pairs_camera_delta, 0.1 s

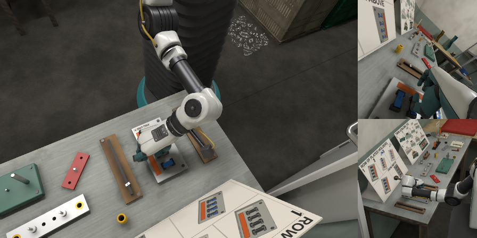R -83 111 686, -23 51 83, -89 23 -39, 10, tips 17 30 106, 18 65 108, 6 44 74, -10 40 66, -21 39 60. Base. Camera 684, 8 -47 -88

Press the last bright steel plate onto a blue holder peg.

position x=+0 y=-2 z=-4 rotation rx=+0.0 ry=-0.1 rz=+0.1 grip=+1 thumb thumb_x=+0 thumb_y=+0 thumb_z=+1 index index_x=+0 index_y=+0 index_z=+0 middle middle_x=+0 middle_y=+0 middle_z=+0 ring ring_x=+0 ring_y=+1 ring_z=-1 little little_x=-1 little_y=+0 little_z=-1
